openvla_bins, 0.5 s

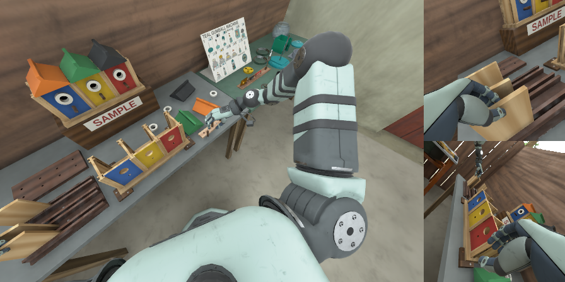R 7 -65 636, -34 54 77, -93 -6 -37, 24, tips 13 21 104, 18 58 106, 3 58 105, -10 58 102. L -654 341 445, 32 20 93, 69 63 -37, 5, tips 13 -34 104, 18 -52 106, 3 -52 105, -9 -32 50. Base. Camera 1468, 0 -53 -85

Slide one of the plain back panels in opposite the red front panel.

128 128 128 128 128 128 77 128 128 128 128 128 128 128 128 128 128 128 128 130 103 97 126 129 127 0 128 128 128 128 128 128 128 128 128 128 128 128 128 128 128
